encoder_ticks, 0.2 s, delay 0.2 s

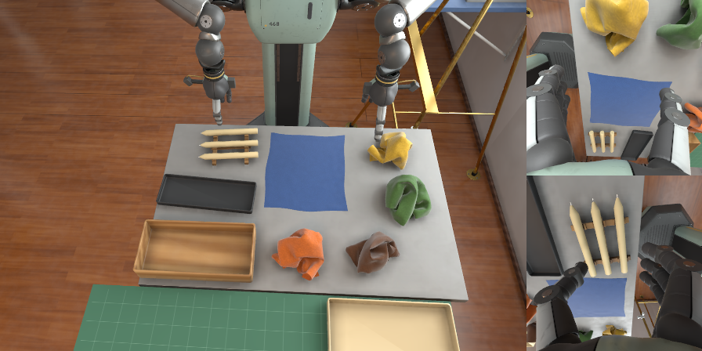R joints 142 42 -129 127 -67 29 -12, 426 -220 943, -1 0 -100, -100 0 1, 75, tips 0 -47 145, 23 45 146, 0 45 146, -23 45 146. L joints 144 39 -133 114 -70 33 -25, 483 254 975, 1 0 -100, 100 0 1, 126, tips 0 76 145, 23 -74 147, 0 -74 147, -23 -74 147. Torso joints 608. Base. Camera 1273 -21 1870, -54 -5 -84, -3 100 -4
3660,2524,577,3493,1281,2374,1910,75,0,-47,145,23,45,146,0,45,146,-23,45,146,3682,2497,531,3347,1254,2421,1767,126,0,76,145,23,-74,147,0,-74,147,-23,-74,147,608,0,0,2048

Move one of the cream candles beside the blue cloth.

3661,2526,577,3494,1280,2374,1909,75,0,-48,145,23,45,146,0,45,146,-23,45,146,3682,2496,532,3348,1254,2421,1768,126,0,76,145,23,-74,147,0,-74,147,-23,-74,147,608,5,14,2038
